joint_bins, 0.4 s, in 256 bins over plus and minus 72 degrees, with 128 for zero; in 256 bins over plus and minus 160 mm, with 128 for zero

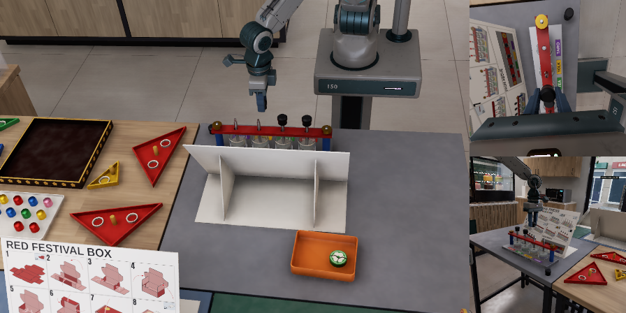R joints 7 23 -31 106 14 55 44, 456 -254 200, -1 0 -100, -100 -2 1, 28. Torso joints 529. Base. Camera 1677 3 1202, -69 -20 -69, -19 98 -10

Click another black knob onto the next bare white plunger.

131 131 128 125 129 129 125 43 128 128 128 128
